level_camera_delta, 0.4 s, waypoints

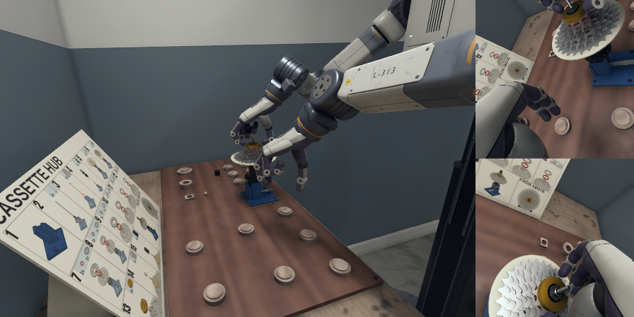R 35 213 683, 0 100 -1, -100 0 7, 29, tips 16 16 107, 16 77 108, 7 43 74, -10 40 65, -21 39 59. L 91 247 508, 0 100 0, 85 0 -53, 61, tips 15 -8 124, 24 -85 125, 6 -85 125, -10 -40 66, -21 -39 60. Base. Camera 1210, -2 34 94, 100 5 0

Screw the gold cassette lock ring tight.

R500500500500500500493t501505500i501494500m500500501r500500501l500500500 L500500500500500500501t500501500i500500500m500500500r500500499l500500500 B500500500
